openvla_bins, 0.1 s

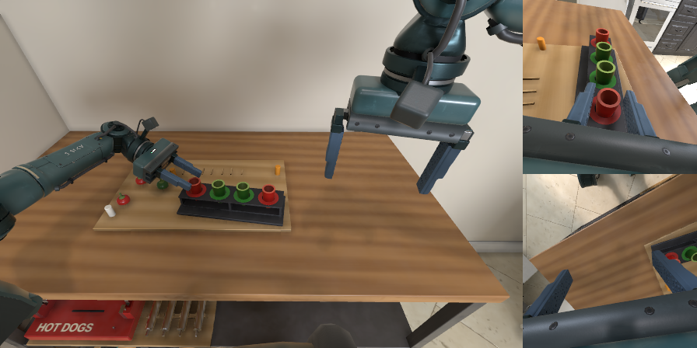R 154 1 321, 0 76 65, -97 -16 19, 110. L -172 12 589, 87 49 4, -31 62 -72, 40. Base. Camera 482, 0 -76 -65

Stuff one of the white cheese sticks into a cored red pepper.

128 128 128 128 128 128 255 126 120 121 136 126 140 92 128 128 128
